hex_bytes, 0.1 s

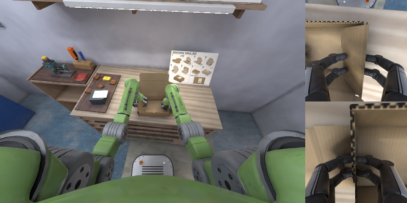R 134 776 451, -1 100 3, -100 -1 0, 0, tips 19 -9 129, 18 5 129, -18 6 130, -18 -8 130. L -94 727 452, 15 99 1, -99 15 0, 35, tips 18 24 131, 18 -28 135, -18 -27 134, -18 23 131. Base. Head 0 57. Camera 775, 1 83 56, 100 -1 0

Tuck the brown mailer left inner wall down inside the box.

800800800800800800FFF800800800800800800800800800800800800800800800800800800D6480080080080080C7F68008107E9800800800800800800800800
